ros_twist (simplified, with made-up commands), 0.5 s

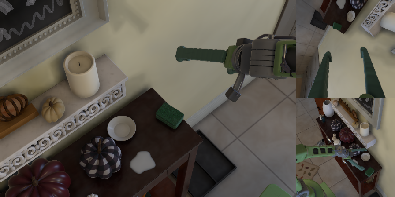R 608 -105 1216, 57 -25 -78, 72 60 34, 134. Camera 274 494 2125, 35 -38 -86, -74 -67 -1

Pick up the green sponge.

twist: {linear: {x: 0.027, y: 0.000, z: -0.120}, angular: {x: 0.55, y: -0.08, z: -0.45}}
gripper: {position: 0.110}
